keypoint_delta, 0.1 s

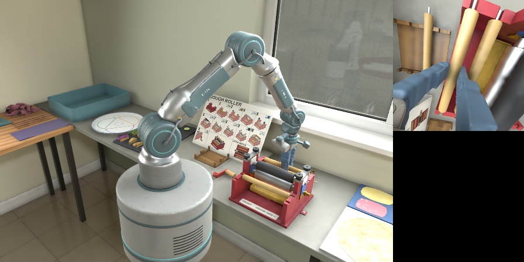R 389 730 1151, 0 100 -1, -65 0 -76, 20. Base. Camera 838, 0 43 90, 100 0 0

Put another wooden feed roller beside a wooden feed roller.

R499506500495500494506500507 B500500500
